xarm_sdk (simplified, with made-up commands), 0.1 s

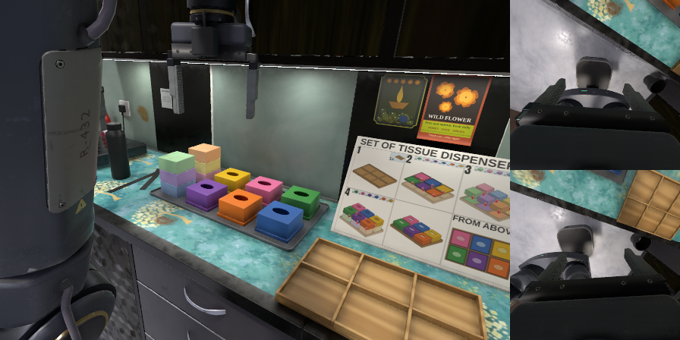R 333 -296 392, 0 0 -100, 0 -100 0, 110. L 377 12 338, 0 0 -100, 0 -100 0, 110. Base. Camera -102 -440 462, 92 15 -36, 18 -98 3
right.set_servo_cartesian([333.1, -296.2, 391.9, -179.9, 0.2, 0.0])
right.set_gripper_position(850)
left.set_servo_cartesian([377.0, 12.0, 338.3, -179.9, 0.1, 0.0])
left.set_gripper_position(850)
base.move(0.0, 0.0, 0.0)

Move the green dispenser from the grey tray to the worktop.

right.set_servo_cartesian([331.3, -296.7, 392.9, -179.9, 0.1, 0.0])
left.set_servo_cartesian([375.5, 11.4, 338.9, -180.0, 0.1, 0.0])
base.move(3.6, 1.2, -0.5)
